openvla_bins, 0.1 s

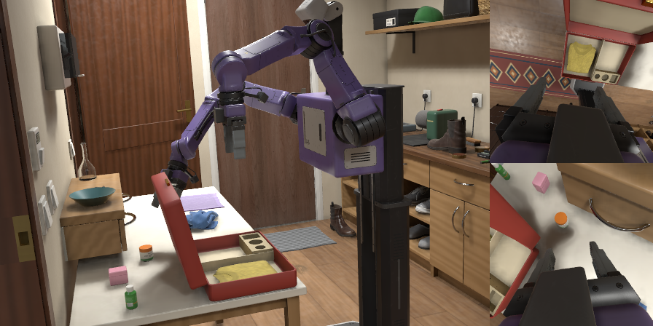R -276 143 1770, -29 91 -29, -80 -6 59, 69. L -25 -31 1344, 7 98 20, -24 -18 95, 94. Base. Camera 619, -7 -98 -20

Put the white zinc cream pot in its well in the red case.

124 140 118 127 125 129 174 128 128 128 128 128 128 255 128 128 128
